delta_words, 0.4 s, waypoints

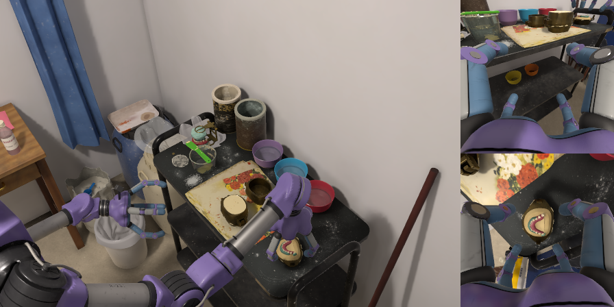R 100 1297 905, -1 99 11, 77 8 -63, 120, tips 0 -70 179, 70 0 178, 0 70 178, -70 0 178. L -335 1405 1131, 98 18 7, 17 -70 -70, 153, tips 0 86 179, 86 0 179, 0 -86 179, -86 0 179. Camera 2176, -4 71 70, 100 6 0

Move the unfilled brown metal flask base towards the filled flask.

R down 8 near 1t500500500i500500500m500500500r500500500 L right 0t500500500i500500500m500500500r500500500
